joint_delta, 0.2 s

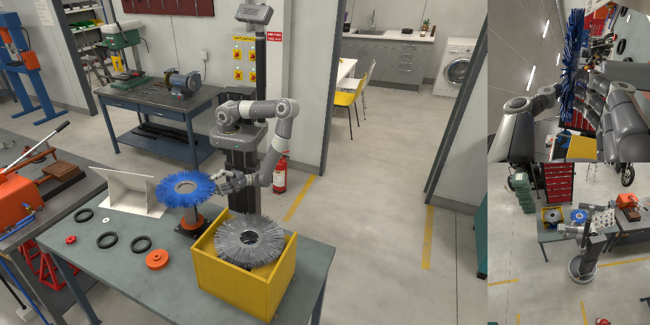R joints -79 69 -23 124 -90 91 -27, 446 74 262, 65 -74 19, 13 -14 -98, 17, tips 0 -22 176, 30 18 177, 0 18 177, -30 18 177. Torso joints 964. Base. Camera 1520 724 1192, -76 -34 -55, -38 93 -4

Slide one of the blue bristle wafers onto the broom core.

R507524506478508504499485t500526487i500489496m500490497r500488496 B500500500
